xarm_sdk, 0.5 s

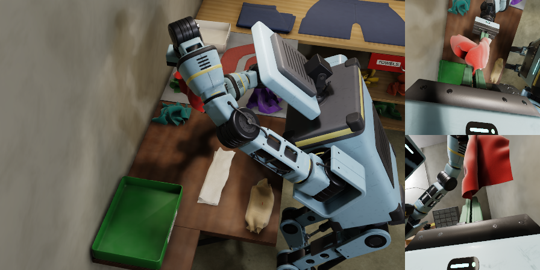R 497 9 316, 3 88 48, 100 -5 1, 2. L 535 73 467, 0 -31 -95, -100 0 0, 4. Base. Camera 260 1348 1387, 13 -74 -67, -98 -20 3
right.set_servo_cartesian([497.0, 8.9, 316.3, 1.7, -61.3, -94.1])
right.set_gripper_position(15)
left.set_servo_cartesian([535.4, 73.4, 467.5, -179.9, -17.8, -90.2])
left.set_gripper_position(31)
base.move(0.0, 0.0, 0.0)

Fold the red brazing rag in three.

right.set_servo_cartesian([497.3, 3.7, 348.9, 16.3, -80.2, -110.0])
right.set_gripper_position(0)
left.set_servo_cartesian([534.3, 107.0, 447.4, -180.0, -29.4, -90.2])
left.set_gripper_position(7)
base.move(-0.1, 0.0, 0.0)
